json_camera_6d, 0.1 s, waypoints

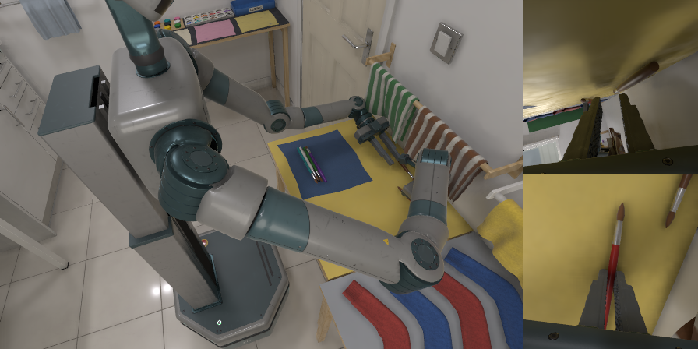R 528 106 971, 29 53 80, 86 -51 3, 11. L 498 -56 1087, 49 83 -28, 87 -47 12, 26. Base. Camera 1641, -9 -63 -77
{"right": {"position": [0.528, 0.106, 0.971], "rotation": [-0.419, -0.677, 0.605, 0.860, -0.509, 0.026], "gripper": 0.011}, "left": {"position": [0.498, -0.056, 1.087], "rotation": [0.031, 0.302, 0.953, 0.873, -0.473, 0.121], "gripper": 0.026}, "base": [0.000, 0.000, 0.000]}

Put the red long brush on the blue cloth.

{"right": {"position": [0.529, 0.106, 0.972], "rotation": [-0.416, -0.678, 0.605, 0.860, -0.510, 0.020], "gripper": 0.008}, "left": {"position": [0.518, -0.055, 1.091], "rotation": [0.028, 0.301, 0.953, 0.874, -0.471, 0.123], "gripper": 0.026}, "base": [0.000, 0.000, 0.000]}
